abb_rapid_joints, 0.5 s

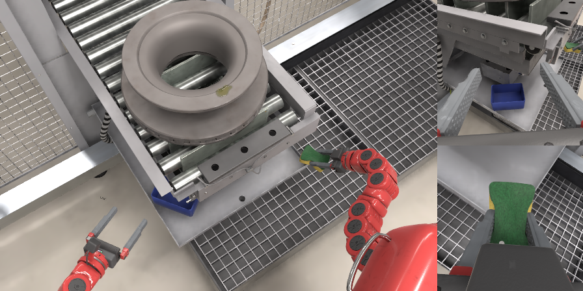R joints 74 5 -24 20 1 -32 -94, 598 -386 410, 68 28 -68, 48 -87 12, 40. L joints 84 18 -30 13 45 -37 116, 640 288 738, 50 -80 -32, -84 -54 5, 80. Torso joints 480. Camera 178 289 1868, 40 -25 -88, -55 -84 -1
T_ROB_R: MoveAbsJ [74.4,4.7,-23.7,20.2,1.3,-31.7,-93.8], vmax, fine, tool0;
T_ROB_R: g_MoveTo 39.6;
T_ROB_L: MoveAbsJ [84.2,18.1,-29.8,13.0,45.1,-37.2,115.7], vmax, fine, tool0;
T_ROB_L: g_MoveTo 80.0;
Set_torso [479.6];

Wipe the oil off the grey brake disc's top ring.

T_ROB_R: MoveAbsJ [71.0,3.3,-26.7,26.9,-10.5,-39.4,-95.8], vmax, fine, tool0;
T_ROB_R: g_MoveTo 37.7;
T_ROB_L: MoveAbsJ [84.1,18.1,-29.7,13.0,45.0,-37.2,115.6], vmax, fine, tool0;
Set_torso [480.5];
